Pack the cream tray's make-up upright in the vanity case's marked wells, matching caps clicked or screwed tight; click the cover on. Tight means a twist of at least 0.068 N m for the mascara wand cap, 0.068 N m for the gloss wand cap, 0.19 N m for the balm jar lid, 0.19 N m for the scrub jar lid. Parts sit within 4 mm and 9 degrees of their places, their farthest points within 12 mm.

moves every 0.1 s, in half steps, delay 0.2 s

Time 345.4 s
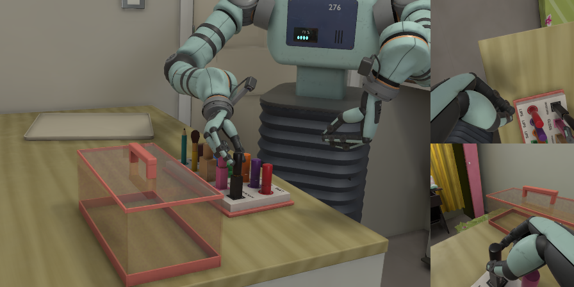C516 R517571485554570453437497423012t512522605i513557606m505537559e484545594 L559558476421547540458412521000t510466603i518462604m503458605e623527527

R483428517m500500502
R492432512
R500446504
R501470502m500500501
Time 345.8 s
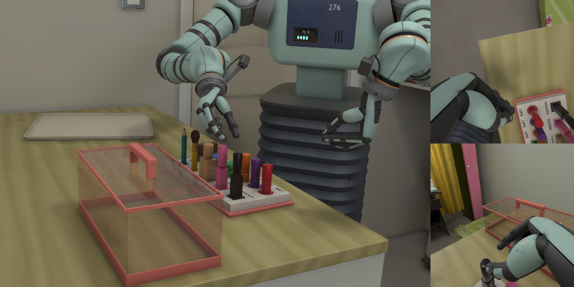C516 R514558488554570453436497423014t512521605i513559606m505537561e478540596 L559558476421547540458412521000t510466603i518462604m503458605e623527527

hold
hold
hold
B500502499
B503507496
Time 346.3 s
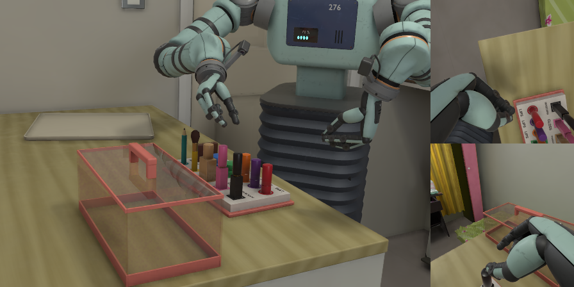C516 R514554488554570453437497423014t512521605i513559606m505537562e477539595 L559558476421547540458412521000t510466603i518462604m503458605e623527527

B507514491
B512523486
B516530482
B519537478
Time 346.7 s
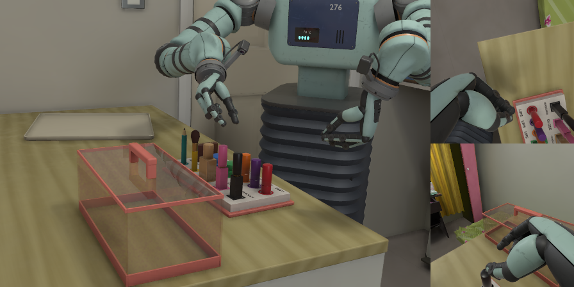C516 R513554487554569452435497424014t512521605i513559606m505537562e481539593 L559558474422547541458412522000t510466603i518462604m503458605e625527521

B522543474
B525548471
B527552468
B529555466
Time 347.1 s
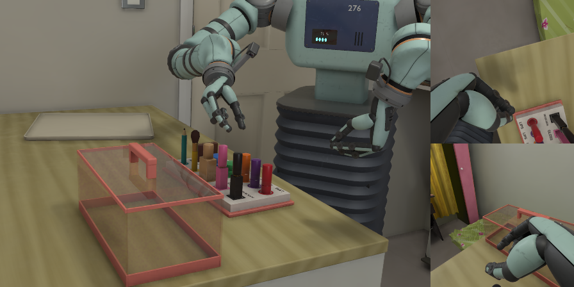C516 R516554477550570448430497429014t512521605i513559606m505537562e492539585 L561558461425547547460412524000t510466603i518461604m503458605e630527503

B531558464
B532560463
B532561463
B532560464
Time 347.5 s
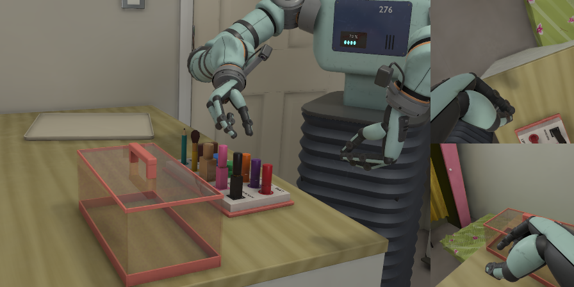C516 R518554464544570443422497437014t512521605i513559606m505537562e506539574 L561558443431547555463412529000t510466603i518461604m503458605e634527477

B531558464
B530556465
B528553468
Li500499500 B525548471
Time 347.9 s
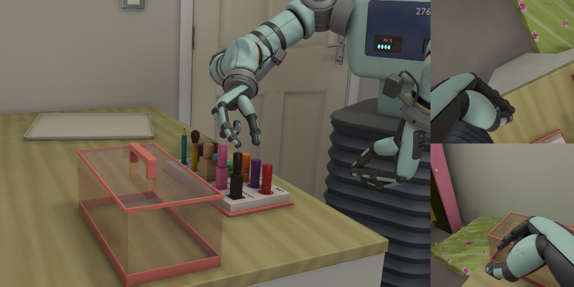C516 R520554449537570439416497446014t512521605i513559606m505537562e519539561 L559558424437547562466412532000t510466603i518461604m503458605e635527450

B522543473
B519537477
B516531481
B513524486
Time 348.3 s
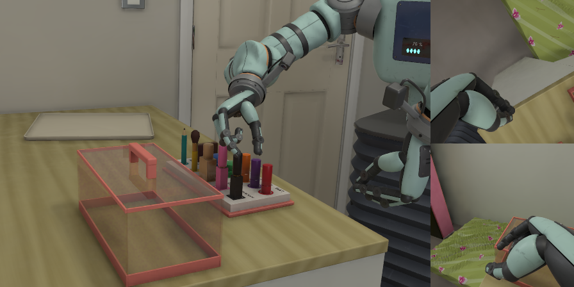C516 R519555438531570436411497454014t512521605i513559606m505537562e528539551 L556559409443547568469412535000t510466603i518462604m503458605e635528430

R500496504 B508517490
B504509495
hold
hold
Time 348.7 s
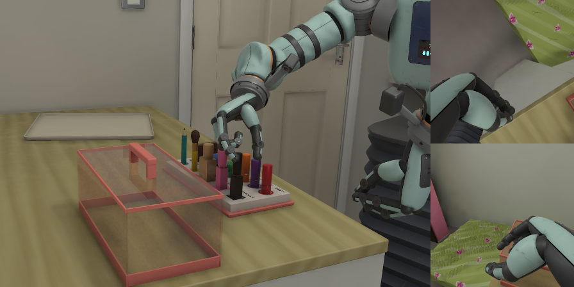C516 R518555433529570435410497457014t512521605i513559606m505537562e531539546 L554559403446547570471412536000t510466603i518462604m503458605e634528422

hold
hold
hold
hold
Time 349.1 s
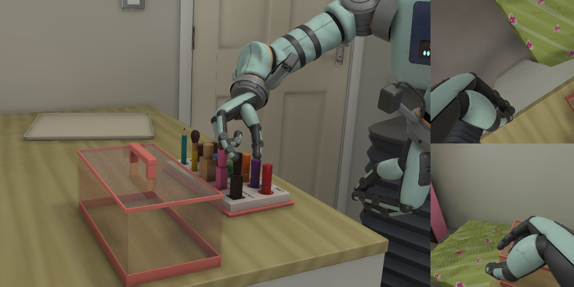C516 R518554434529570434410497457014t512521605i513559606m505537562e531539546 L554558404446547570471412537000t510466603i518462604m503458605e634527422

hold
hold
hold
Rt501499500i500501500m500500501
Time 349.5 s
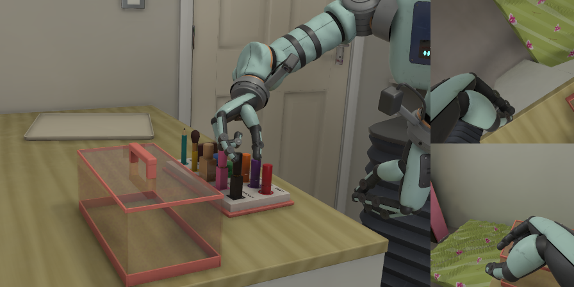C516 R518554433529570434410497457014t512521605i513559606m505537562e531539546 L554558403446547570471412537000t510466603i518462604m503458605e634527422

Rt500492501i501509501m499501510
Rt500482501i501519501m499509527 Li501498500
Rt500474500i504523500m499533539
Rt501476497i505519498m500551531
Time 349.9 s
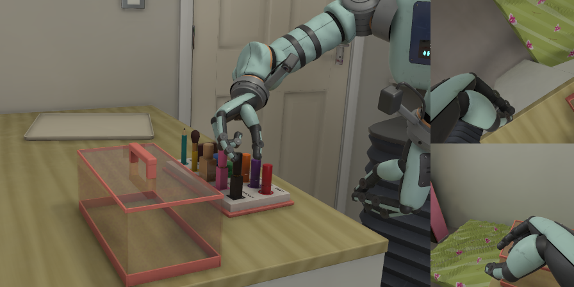C516 R518554433529570434410497457021t512517605i513564606m505536569e531539546 L554558403446547570471412537000t510466603i518462604m503458605e634527422

Rt500485497i505513497m501539515
Ri504506498m501524502
Rm501510500
Li500498500
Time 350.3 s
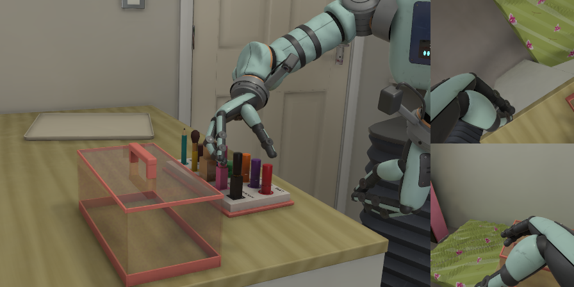C516 R518554433529570434410497457080t513491603i518585606m505582606e531539546 L554558403446547570471412537000t510466603i519462604m503458605e634527422

R501496504501498502500t500510502i500498500m500494500 L500498511
R502496510500490506500t500515502i500492500m500488500 L495504532503502503500
R503498518501482508500t500516501i500491500 L492508550509504505500
R501500525503476512500t500512500m500489500 L486512563510504505500
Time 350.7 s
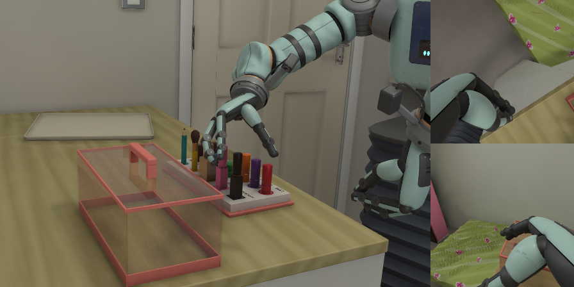C516 R518554434529570435410496456077t512495604i520583606m505585606e531538547 L554559405446547570471412536000t510466603i518462604m503458605e634529423

R501498530503470514500t500510500i500493499m500488500 L484514569510502505500
R501498530504468516500t500512500i500491500m500488500 L484514569509502507500
R503498529504468516500t500506500i500490500m500488500 L484516569509504507500
R503498529504468516500t500504500i500489500m500494500 L486516568510504505500
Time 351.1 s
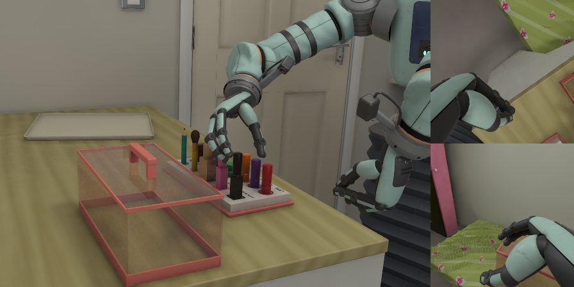C516 R518555439534574443422489439049t512510605i520573606m505570606e527534553 L550562419446539574475408530000t510466603i518462604m503458605e635537427

R503498529504468516500t500503500i500495500m500495500 L486514568510504505500
R503498529502468516500t500500499i500499499m500498499 L484514569511504506500
R503498531501468514500t501503499i500498499m500496499 L485512566511504506500
R503500531504468516500t501500500i500499500m500499500 L488512556509504505500t501498499e497510514
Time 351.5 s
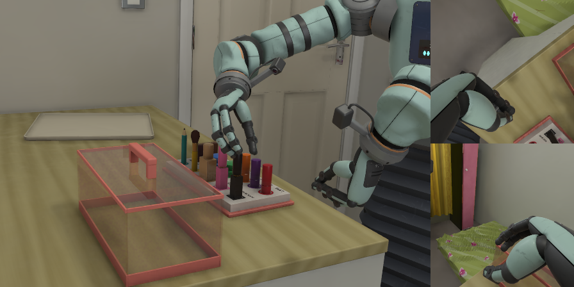C516 R518555446537580453440482422033t512517605i520562606m505561606e524528559 L546566434446531578480405524000t510466603i518462604m503458605e634543433

R503498529504468516500t500503500i500497500m500499500 L491508542506502504500e499502503
R505498528504466516500 L499502520i500498500
R505498528504466516500t500501500i500499500m500501500 Lt501498500
R505498528502468516500 Li501497500
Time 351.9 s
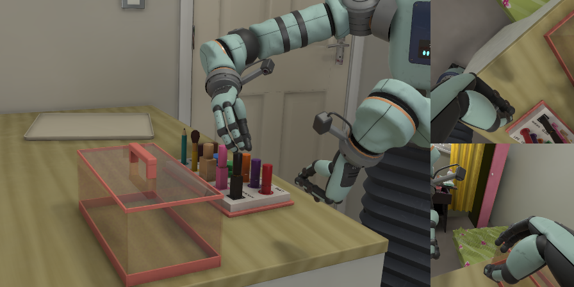C516 R518556453538585464463478410029t513518604i520560605m505559605e522526562 L542568445447525581484403519000t510466603i518462604m503458605e634545434

R505498528502468516500
R505498528504468516500
R505500528504468516500
R505500530504468516500
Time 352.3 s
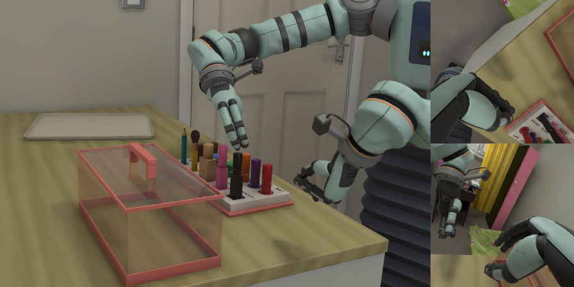C516 R518556459534591475490477403029t513519604i520560605m505560605e522526564 L542568445447525581484403519000t510466604i518462604m503458605e634545434

R503498531505468517500 Li500498500
R503498529505468517500
R505498528504468516500
R506500528504470516500
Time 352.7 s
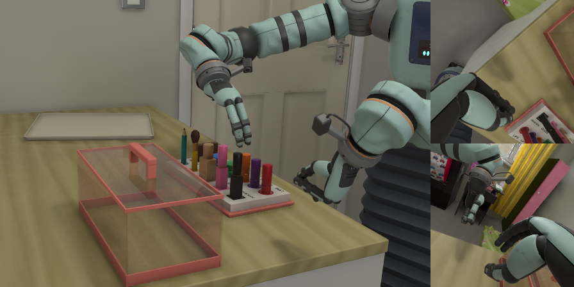C516 R518557466527595485517480403029t513519604i520560605m505560605e522525564 L542568445447525581484403519000t510466604i518462604m503458605e634545434

R505500530504470516500
R505498530504468516500
R505498528504468516500
R505498528504468516500
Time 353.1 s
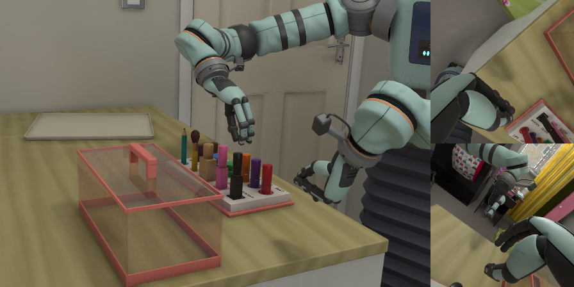C516 R518558473518598492541486410029t513519604i520560605m505560605e522523565 L542568445447525581484403519000t510466604i518462604m503458605e634545434

R507498529504468516500
R507500529504470516500
R504502526503474514500
R504508520504478509500
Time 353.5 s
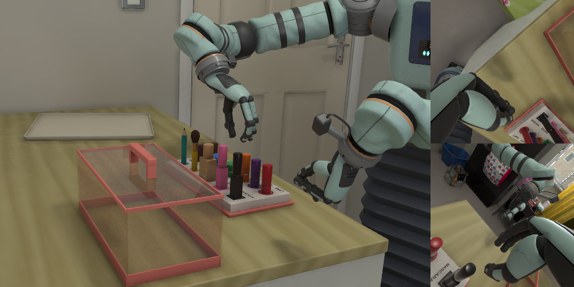C516 R519558480507600498563494423029t513519604i520560605m505560605e521521566 L542568445447525581484403519000t510466604i518462604m503458605e634545434

R505510513503486507500
R504506505501494504500
hold
hold
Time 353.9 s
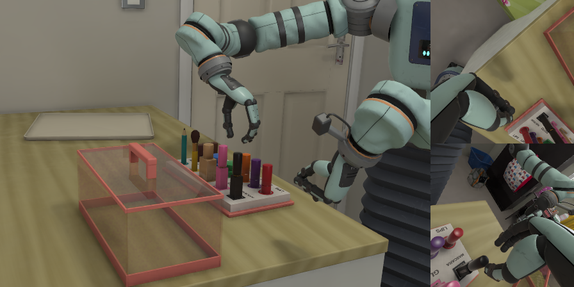C516 R519561484500600500574500432029t513519604i520560605m505560605e521521566 L542568445447525581484403519000t510466604i518462604m503458605e634545434

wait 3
R504496499 L504498499
hold
hold
R506518498
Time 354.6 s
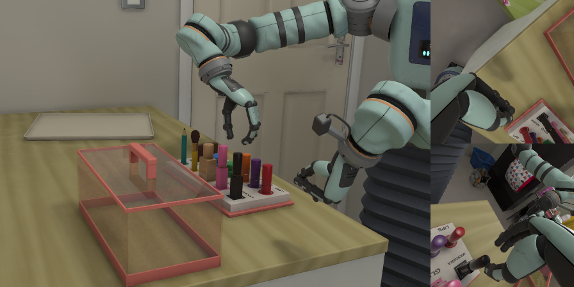C516 R519561483500600500574500432029t513519604i520560605m505560605e521521566 L543569445447525581484403519000t510466604i518462604m503458605e634545434

R506540498
R504546499
R502540499
R503522501
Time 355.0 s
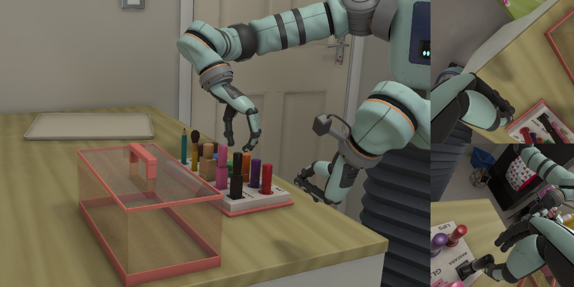C516 R519567483500600500574500432029t513519604i520560605m505560605e522526566 L543569444447525581484403519000t510466604i518461604m503458605e634545434

R503506501
hold
hold
R503496501500502500500t500502500i500497500m500497500
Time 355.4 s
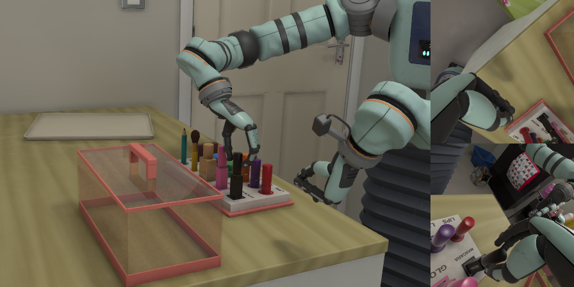C516 R519572483500600500574500432029t513519604i520560605m505560605e523527565 L543568445447525581484403519000t510466604i518461604m503458605e634545434

R503496501500504500500t500504500i500495500m500495500
R503496501500506500500t500504500i500495500m500495500 Lt502497499
R502496499498514501500t500504500i500495500m500495500 Lt502497500i500499500
R502496499501548502500t500504500i500495500m500495500
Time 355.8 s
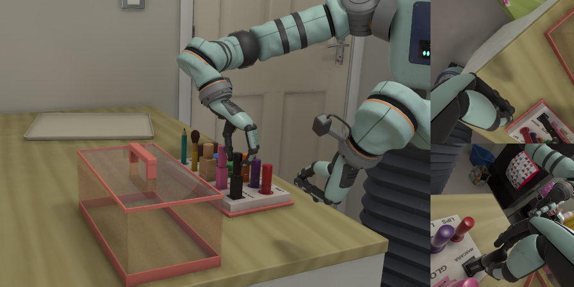C516 R519572483500600500572500430022t513522604i520556605m505556605e523527566 L543569444447525581484403519000t510466603i518461604m503458605e634545434

R503496501501584502500i500495500m500495500
R503496503498600501500t500504500i500495500m500495500
R503496501498602501500t500499500i500494500m500495500 Lt502498499i500498500
R504498499500602500500t501503499i500498499m500499499
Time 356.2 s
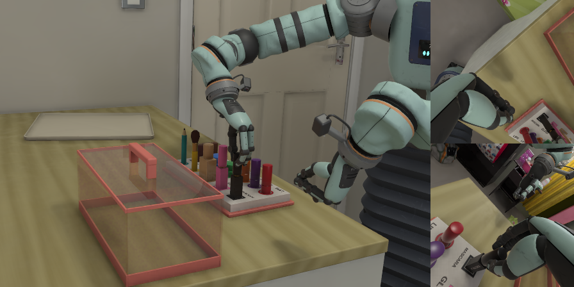C516 R519572483499600501525501403014t513525605i520551606m505551606e524526577 L543568445447525581484403519000t510466604i518462604m503458605e634545434

R504498499497604499500t501510497i499497498m500497498
R502498499498604501500t502517495i499496498m500496497
R502496499500604500500i499494498m500494497 Lt501498499
R502496499500606500500i499493498
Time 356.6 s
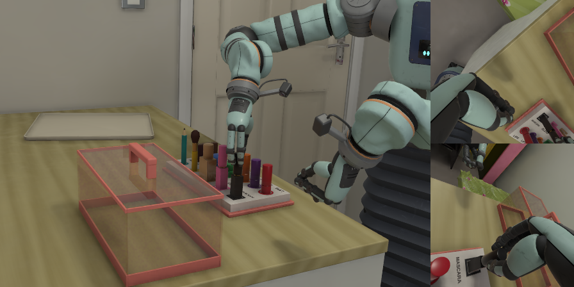C516 R519572483500600500450500414011t512526604i520550605m505550605e524527578 L543569444447525581484403519000t510466604i518461604m503458605e634545434

R501496502501606502500i498492497m499493497
R503496501501606502500
R504496499503596503500
R502496499503558503500
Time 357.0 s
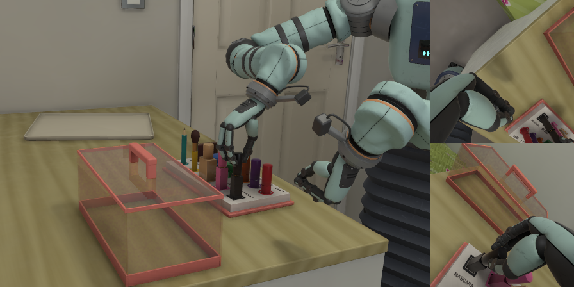C516 R519572483501600498403501477011t512527604i520550605m505550605e526534563 L543569445447525581484403519000t510467603i518462604m503458605e634545434

hold
R503496501503504501500
hold
R503496501500500500500
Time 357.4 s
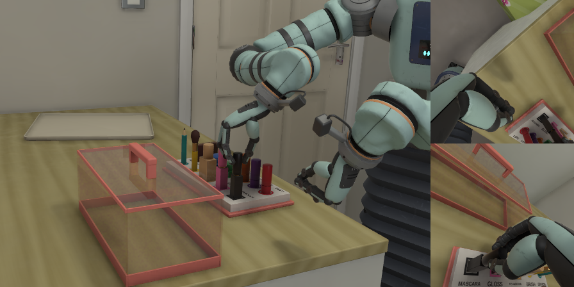C516 R519572483499600500400499503011t512527604i520550605m505550605e527535556 L543569444447525581484403519000t510467603i518462604m503458605e634545434

hold
hold
R503496501500502500500t502511497i499494498m500495498
R503496501500504500500t501504499i500498499m500498499
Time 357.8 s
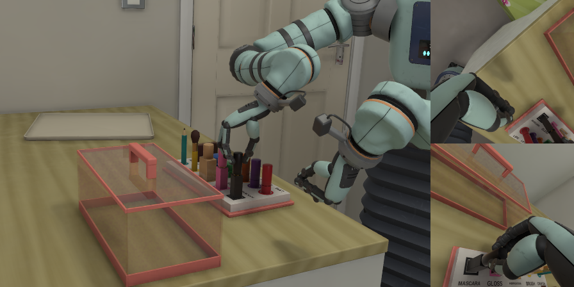C516 R519572483500600500400500503011t512527604i520550605m505550605e527535556 L543569444447525581484403519000t510467603i518462604m503458605e634545434

R503496501500502500500t500499500i500501500m500501500
R503498501500496500500t500499500i500501500m500501500
R503498501500490500500t500498500i500502500m500502500 Li501498500
R503496501500482500500t500498500i500502500m500502500
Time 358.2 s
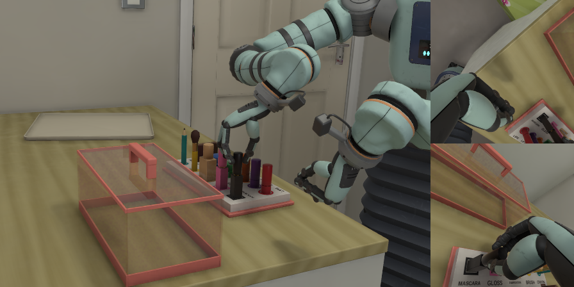C516 R519572483500600500400500503014t512525604i520551605m505551605e527535556 L543569444447525581484403519000t510467603i518462604m503458605e634545434

R503496501500450500500t500495500i500506500m500506500
R503498501500416500500i500507500m500507500
R503498501500398500500t501497500
R503496501500394500500
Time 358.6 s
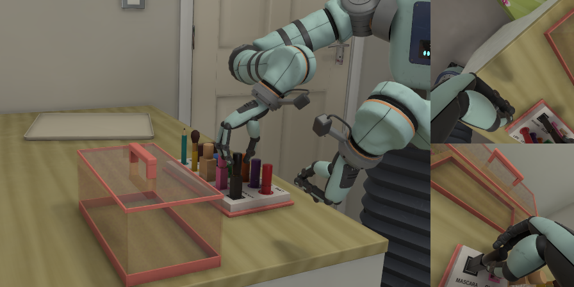C516 R519572483500600500406500466023t512521604i520556605m505557605e526535565 L543569444447525581484403519000t510466603i518462604m503458605e634545434

R503494501500396500500m501501500
R502494499498396501500t500499500
R502496499497396499500
R502496499499396498500
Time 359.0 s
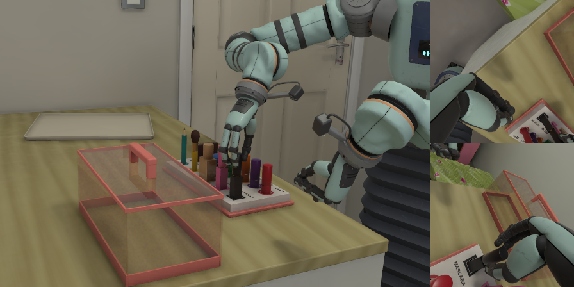C516 R519572483499600501458501409027t513520604i520559605m505559605e524527578 L543568445447525581484403519000t510466603i518462604m503458605e634545434

R500496500499396498500
R502494499499396498500
R504494499499396498500
R504494499498404501500
